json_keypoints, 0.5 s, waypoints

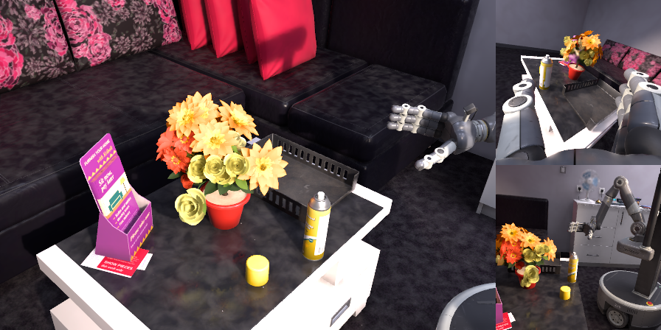R 385 356 706, -10 99 -7, 96 12 24, 152, tips 0 -92 176, 30 90 178, 0 90 178, -30 90 178. Camera -694 863 1325, 84 -6 -54, -5 -100 3
{"arm": {"points": [397.3, 237.3, 714.3, 302.0, 346.4, 685.4, 468.0, 366.4, 726.7], "thumb": [0.0, -92.3, 176.1], "index": [30.3, 90.1, 178.2], "middle": [0.0, 90.1, 178.2], "ring": [-30.3, 90.1, 178.2]}}

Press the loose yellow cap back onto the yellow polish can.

{"arm": {"points": [397.6, 237.5, 665.7, 302.4, 346.6, 636.7, 468.5, 366.5, 678.0]}}
